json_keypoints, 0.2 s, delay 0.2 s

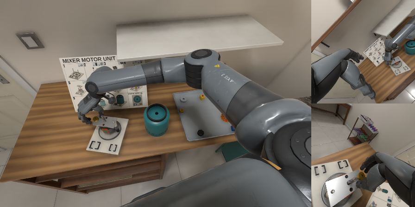R 526 129 1027, 0 0 -100, -14 99 0, 36, tips 17 21 124, 26 73 125, 6 73 125, -13 40 66. L 390 329 1486, 0 1 -100, -94 34 0, 96, tips 17 13 122, 29 -106 123, 6 -107 125, -18 -107 121. Base. Head -20 54. Camera 119 -24 1589, 56 -20 -80, -34 -94 0
{"right": {"points": [526.3, 129.1, 1147.5, 529.8, 100.8, 1027.6, 522.2, 156.3, 1027.4], "thumb": [17.1, 20.7, 123.7], "index": [25.9, 73.3, 125.0], "middle": [5.6, 73.1, 125.0], "ring": [-13.1, 40.3, 66.4]}, "left": {"points": [389.4, 328.6, 1606.4, 335.1, 349.4, 1486.4, 444.0, 309.4, 1486.3], "thumb": [16.9, 12.7, 121.9], "index": [29.1, -106.0, 123.5], "middle": [5.6, -106.9, 124.6], "ring": [-18.0, -107.0, 121.0]}, "base": [0.0, 0.0, 0.000], "head": [-0.343, 0.935]}

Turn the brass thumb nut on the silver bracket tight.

{"right": {"points": [527.4, 128.3, 1147.0, 542.3, 110.8, 1027.1, 513.1, 144.6, 1026.9], "thumb": [17.0, 26.4, 123.7], "index": [24.9, 67.0, 124.9], "middle": [5.6, 68.6, 124.8], "ring": [-13.2, 40.4, 66.3]}, "left": {"points": [389.6, 327.5, 1606.5, 335.3, 348.4, 1486.6, 444.2, 308.3, 1486.4]}, "base": [0.1, 0.0, 0.000]}
